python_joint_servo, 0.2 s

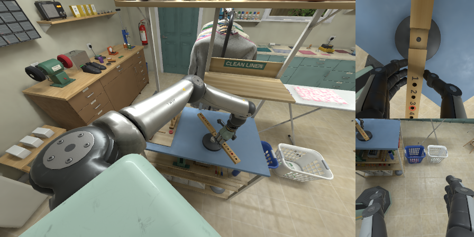R joints 71 135 -85 118 -38 31 146, 308 -574 1181, 63 27 -73, 49 -86 11, 126, tips 0 -75 145, 23 74 147, 0 74 147, -23 74 147. L joints 89 10 -119 62 -67 9 -60, 625 127 956, 1 9 -100, 91 -41 -3, 28, tips 0 25 144, 23 -21 146, 0 -20 146, -23 -21 146. Torso joints 886. Base. Head 42 46. Camera 114 51 1614, 52 47 -72, 67 -74 0
right.servo_j([1.243, 2.350, -1.482, 2.062, -0.656, 0.536, 2.551])
right.gripper.move(0.126)
right.move_thumb(0.000, -0.075, 0.145)
right.move_index(0.023, 0.074, 0.147)
right.move_middle(0.000, 0.074, 0.147)
right.move_ring(-0.023, 0.074, 0.147)
left.servo_j([1.559, 0.171, -2.082, 1.079, -1.167, 0.163, -1.046])
left.gripper.move(0.028)
left.move_thumb(0.000, 0.025, 0.144)
left.move_index(0.023, -0.021, 0.146)
left.move_middle(0.000, -0.020, 0.146)
left.move_ring(-0.023, -0.021, 0.146)
torso.move(0.886)
base.move(0.000, 0.000, 0.000)
head.move(0.733, 0.799)

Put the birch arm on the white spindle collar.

left.servo_j([1.549, 0.164, -2.087, 1.069, -1.160, 0.158, -1.048])
left.gripper.move(0.013)
left.move_thumb(0.000, -0.004, 0.132)
left.move_index(0.023, -0.004, 0.140)
left.move_middle(0.000, -0.002, 0.139)
left.move_ring(-0.023, -0.005, 0.141)
head.move(0.732, 0.800)
